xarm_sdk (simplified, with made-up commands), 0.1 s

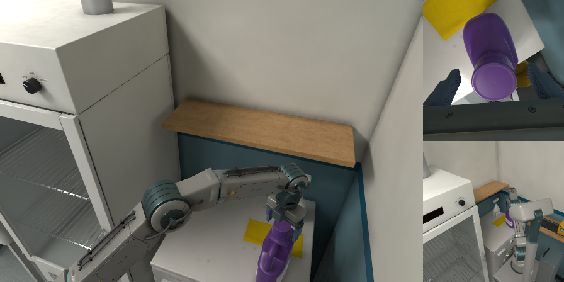R 527 -469 1122, 3 -2 -100, -49 -87 1, 95. Camera -84 -452 1885, 76 28 -59, 34 -94 -1
arm.set_servo_cartesian([527.5, -469.4, 1121.5, 179.7, -2.3, -29.6])
arm.set_gripper_position(731)

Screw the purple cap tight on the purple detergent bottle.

arm.set_servo_cartesian([528.5, -470.1, 1125.9, 178.8, -12.5, -41.6])
